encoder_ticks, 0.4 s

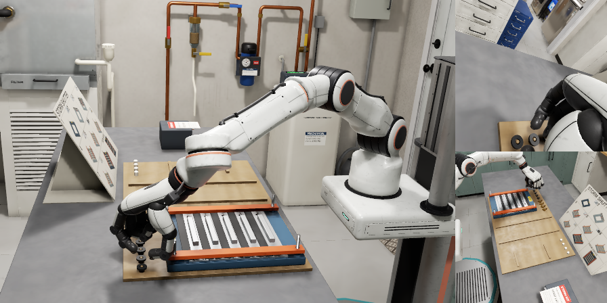R joints -36 55 51 -61 78 63, 763 361 41, 0 0 -100, 81 -58 0, 15, tips 25 41 154, 25 92 156, 9 62 105, -14 57 94, -30 56 85. Torso joints 475. Base. Camera 795 1361 645, -19 -92 -34, -98 18 5
1640,2670,2630,1356,2938,2762,15,25,41,154,25,92,156,9,62,105,-14,57,94,-30,56,85,475,0,0,2048

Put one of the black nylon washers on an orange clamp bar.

1638,2700,2616,1357,2922,2781,14,24,41,154,24,91,156,9,62,105,-15,57,93,-29,56,85,475,0,0,2048
